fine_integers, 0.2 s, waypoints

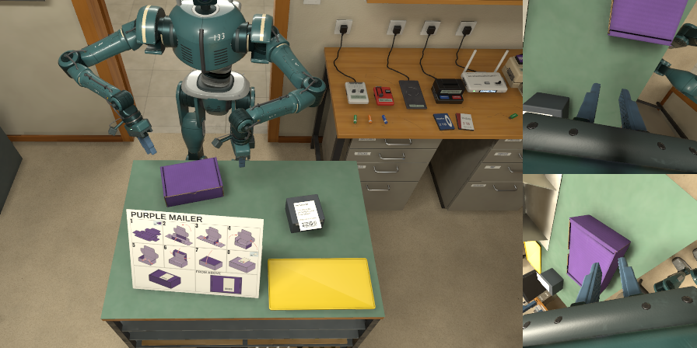R 447 -163 1023, 37 42 -83, -46 -69 -56, 26. L 495 184 1079, -3 -1 -100, -97 -26 3, 30. Base. Camera 1412 316 2269, -59 -4 -81, -10 100 2
44738,-16294,102301,-24569,7734,-3207,2645,49499,18396,107881,24663,-18973,-259,2970,0,0,0

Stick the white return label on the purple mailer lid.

44754,-16250,102304,-24573,7735,-3212,2645,49432,18410,107853,24702,-18906,-281,2970,-309,9498,-1041
